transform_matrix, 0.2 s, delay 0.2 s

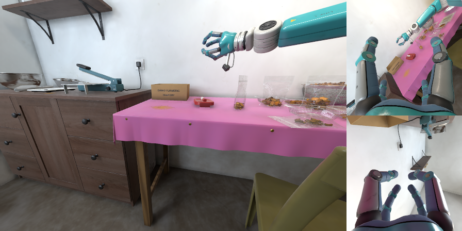R 565 -479 266, 97 22 3, -16 58 80, 33, tips 0 -26 121, 20 0 120, 0 20 120, -20 0 120. L 341 -17 322, 25 -97 -7, -97 -25 5, 126, tips 0 73 123, 73 0 123, 0 -73 123, -73 0 123. Camera 158 -50 135, 80 -51 -30, -54 -84 0
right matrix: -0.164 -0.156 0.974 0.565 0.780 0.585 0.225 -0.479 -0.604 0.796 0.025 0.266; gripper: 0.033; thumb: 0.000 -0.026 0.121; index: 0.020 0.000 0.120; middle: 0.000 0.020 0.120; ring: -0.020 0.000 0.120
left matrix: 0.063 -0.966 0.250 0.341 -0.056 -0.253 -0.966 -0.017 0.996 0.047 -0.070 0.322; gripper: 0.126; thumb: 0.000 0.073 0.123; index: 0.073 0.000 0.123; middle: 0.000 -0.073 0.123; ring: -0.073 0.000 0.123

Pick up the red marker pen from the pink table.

right matrix: -0.230 -0.293 0.928 0.582 0.247 0.905 0.347 -0.484 -0.941 0.309 -0.136 0.234; gripper: 0.048; thumb: 0.000 -0.031 0.123; index: 0.030 0.000 0.123; middle: 0.000 0.030 0.123; ring: -0.030 0.000 0.123
left matrix: 0.062 -0.966 0.249 0.341 -0.056 -0.253 -0.966 -0.017 0.996 0.046 -0.070 0.323
